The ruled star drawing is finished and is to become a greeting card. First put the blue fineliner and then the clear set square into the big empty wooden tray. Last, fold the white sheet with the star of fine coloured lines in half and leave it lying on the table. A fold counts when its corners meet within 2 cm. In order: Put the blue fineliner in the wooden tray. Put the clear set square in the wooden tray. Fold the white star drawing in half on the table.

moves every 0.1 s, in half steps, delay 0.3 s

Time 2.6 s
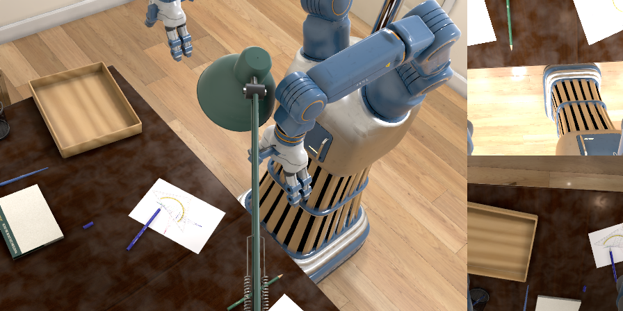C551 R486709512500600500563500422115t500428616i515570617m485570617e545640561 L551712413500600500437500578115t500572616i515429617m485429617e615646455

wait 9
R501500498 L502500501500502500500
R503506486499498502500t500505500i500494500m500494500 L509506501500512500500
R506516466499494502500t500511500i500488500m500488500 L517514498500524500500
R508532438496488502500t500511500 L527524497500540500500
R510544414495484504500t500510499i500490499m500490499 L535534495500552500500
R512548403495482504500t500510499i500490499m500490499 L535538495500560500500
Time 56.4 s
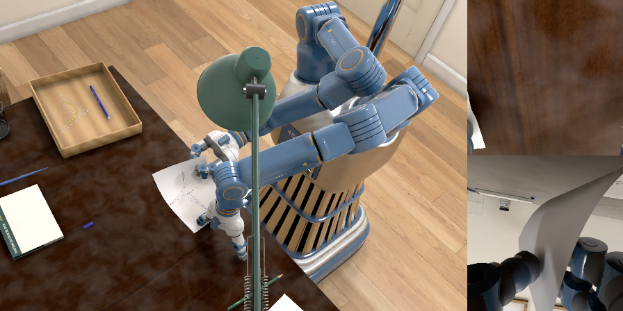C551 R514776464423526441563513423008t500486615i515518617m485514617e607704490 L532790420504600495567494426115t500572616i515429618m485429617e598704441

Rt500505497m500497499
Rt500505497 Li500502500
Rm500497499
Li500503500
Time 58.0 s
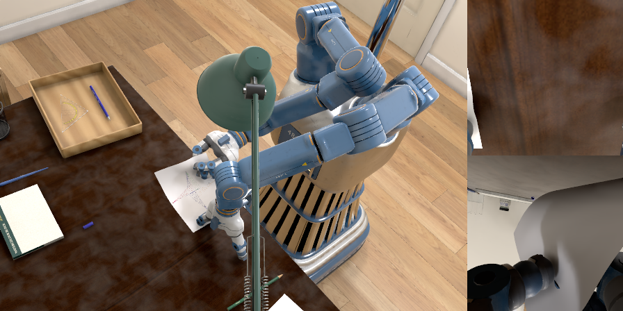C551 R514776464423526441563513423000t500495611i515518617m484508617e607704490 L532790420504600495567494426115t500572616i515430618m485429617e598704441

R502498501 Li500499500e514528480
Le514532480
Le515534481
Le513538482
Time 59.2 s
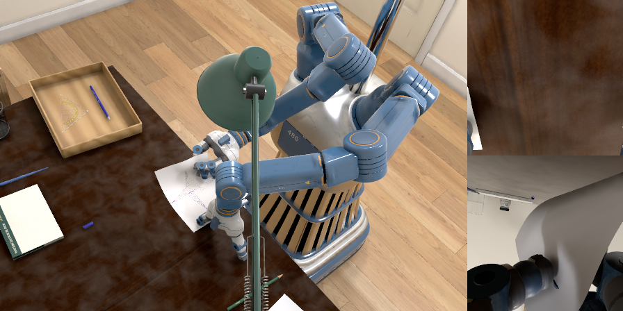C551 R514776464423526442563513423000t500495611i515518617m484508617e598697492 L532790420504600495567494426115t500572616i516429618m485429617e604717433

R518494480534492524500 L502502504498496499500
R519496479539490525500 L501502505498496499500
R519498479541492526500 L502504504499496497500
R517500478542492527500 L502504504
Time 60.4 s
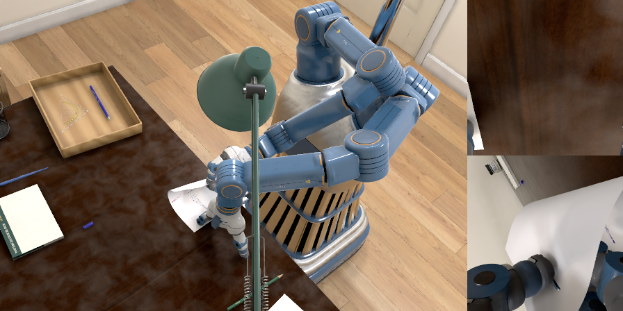C551 R524778452420535451550584479000t500495611i515518617m484508617e621705493 L533790421504600495570494429115t500572616i515429617m484430618e605716433

R504520493510496494500
R502514497506498494500 L500502500i500500501
R503510499
Lm501501501
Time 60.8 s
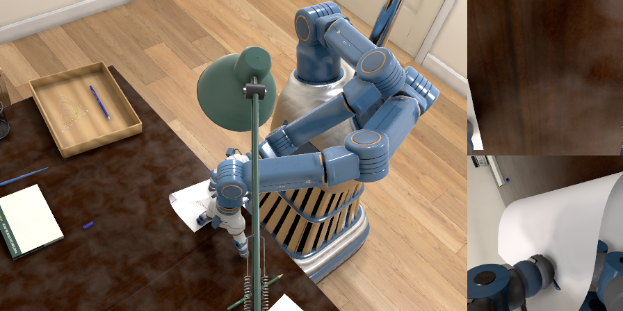C551 R526782450422542453550586493000t500495611i515518617m484508617e621706493 L533790421504600495570494429115t500572616i515429617m484429617e605716433

hold
hold
Li500501500
R502500501
R505500503
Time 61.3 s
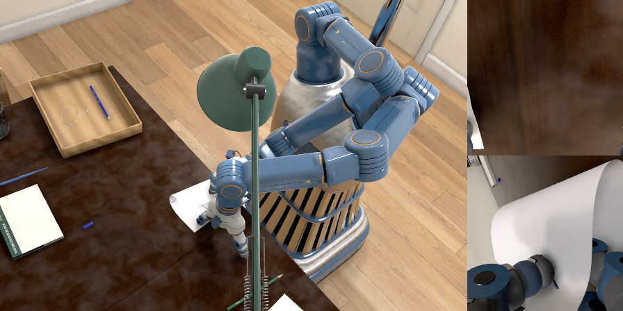C551 R526784450423544453552585495000t500495611i515518617m484508617e620705492 L533790421504600495570494429115t500572616i515429617m485429617e605716433

R508500507
R509500508
R510500506m501496498
R507500504 Lm501501500
hold
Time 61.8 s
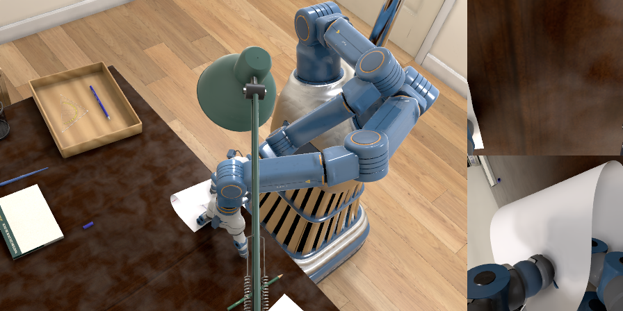C551 R527784450423544453552585495000t500495611i515518617m484508617e621705493 L533790421504600495570494429115t500572616i515429617m485430618e605716433

Rm501495497
hold
hold
Le501508498
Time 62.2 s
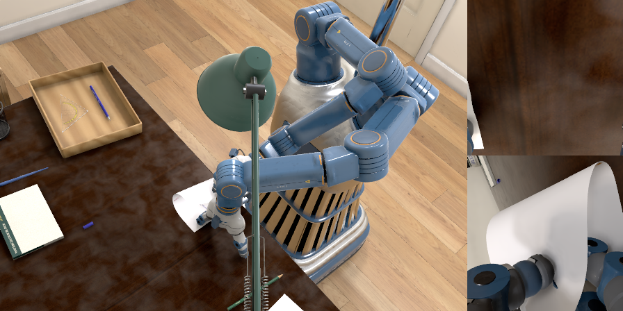C551 R528784451423544453552585495000t500495611i515518617m484508617e622705493 L533790421504600495570494429115t500572616i515429617m485429617e605716433

Le507526492
Le509544489
Le510550490
Li500501501e507552492
Re500500500 Le504550498
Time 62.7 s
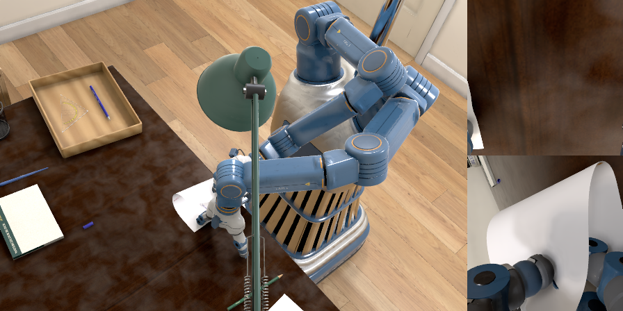C551 R528784451423544453552585495000t500495611i515518617m484507617e622705493 L533790421504600495570494429115t500572616i515430617m485430617e605719432

R502500501 Lm500501501e500550500
Le501550503
L502500501e500544504
L502496501
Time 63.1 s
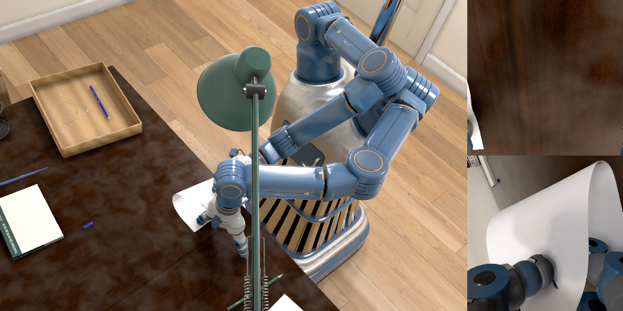C551 R529784451423544453552585495000t500495611i515518617m484507617e622705493 L533790421504600495570494429115t500572616i515430618m485429617e607732430

L505486496
L514470483
Re488488500 L518468480i500499500m500500499
Re475476499 L511482488m500499499
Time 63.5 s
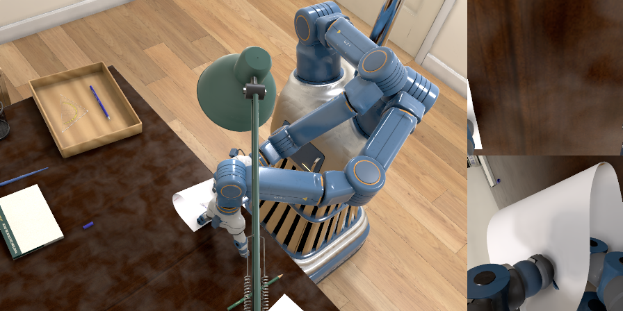C551 R529784451423544453552585495000t500495611i515518617m484507617e622705493 L533790421505600495570493429115t500572616i515430618m485430618e607738431

R499500502501500498500e463468500
Re458466501
Re462472501 L501488498i500501500
R501498498 L508460491
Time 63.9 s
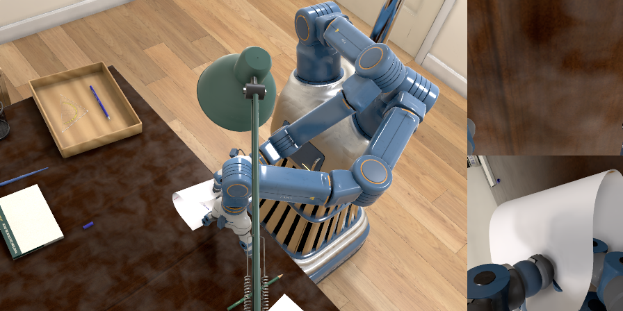C551 R529784451423544453552585495000t500495611i515518617m484507617e620703493 L536785418505600495570493429115t500572616i515429618m485430618e610735429

L509432489
R503500499 L502416501
R503500499 L486416517496504495500
R503502499 L465436533486512488500
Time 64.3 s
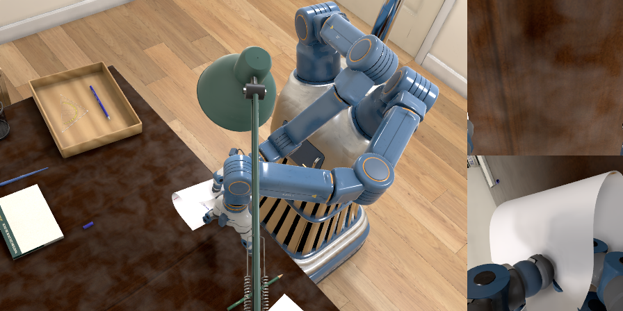C551 R528784451424545453553585495000t500495611i515518617m484507617e613697493 L537777416505600495570493429115t500572616i515430618m485430617e611730428

R501502498 L452458544478518483500e430468554
R501504498 L464480535482514487500e448486542
R501504498 L488494514
R503502499
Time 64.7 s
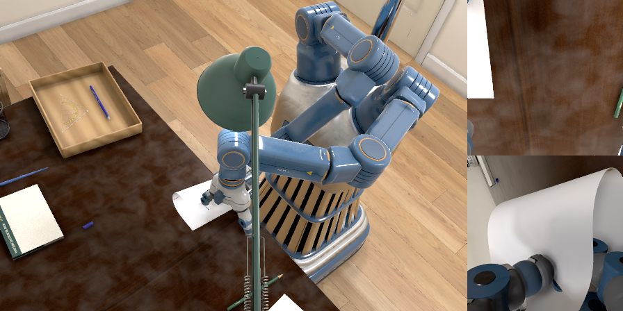C551 R529784451424545453553585495000t500495611i515518617m484507617e613698493 L531763421510599487565484426115t500572616i515430618m485430617e604721432

L501500498
hold
hold
L492508507500504500500
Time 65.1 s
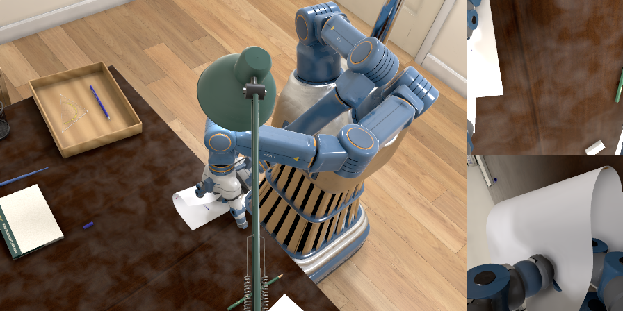C551 R529785451424545453553585495000t500495611i515518617m484507617e613698493 L528762424513597481561477424115t500572616i515430618m485430617e598719438

L482516515501508498500e482492515
L472524521501514498500e478486522
R500500500 L465530524502516501500e474496525
L468538523502514501500e474516522
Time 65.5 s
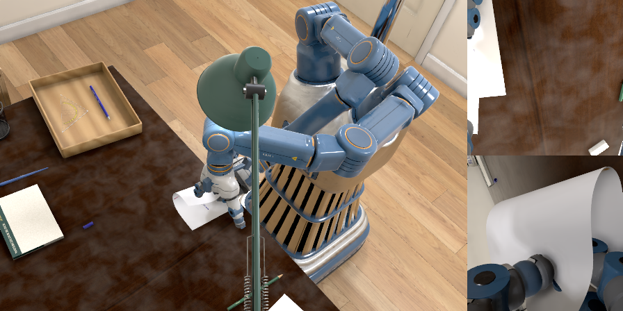C551 R529785451424545453553585495000t500495611i515518617m484507617e613698493 L526764426513597481558477422115t500572616i515430618m485430617e596719439

L475542520500508500500
L484544516500504500500
L490546513
L492542509
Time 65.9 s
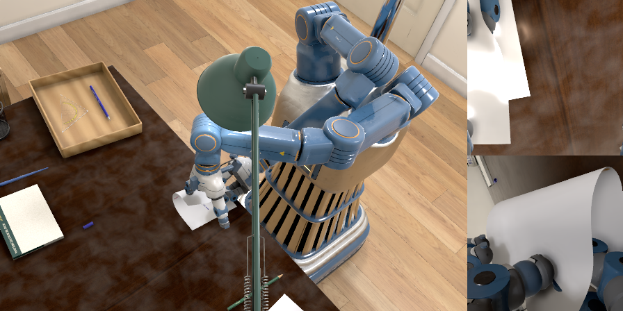C551 R529785451424545453553585495000t500495611i515518617m484507617e613698493 L519772430512597481550478417115t500572616i515430618m485430617e590721444

L493534508
L496526507
L497520505
L498510503
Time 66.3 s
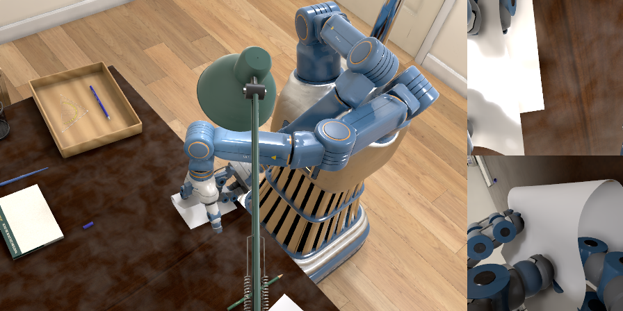C551 R529785451424545453553585495000t500495611i515518617m484507617e613698493 L517780433512597481550478416115t500572616i515430618m485430617e589724446

hold
hold
hold
hold
